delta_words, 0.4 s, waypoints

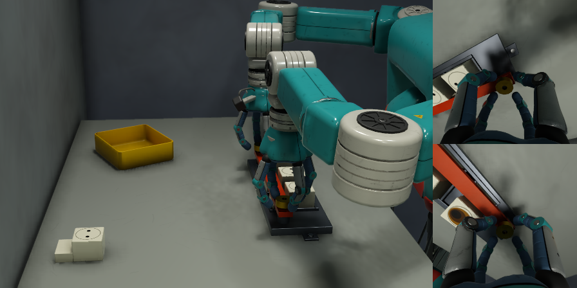R 93 451 1253, 0 100 1, -18 -1 98, 41, tips 0 -27 123, 28 0 123, 0 28 123, -28 0 123. L 113 451 984, -1 100 0, 40 1 -92, 41, tips 0 28 123, 27 0 123, 0 -27 123, -27 0 123. Base. Camera 508, 0 34 94, 100 0 0

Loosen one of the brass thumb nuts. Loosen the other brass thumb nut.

R right 0t500499500i500500500m500500500r500500500 L right 1 up 2 open 1t500500500i500500500m500500500r500500500 B500500500
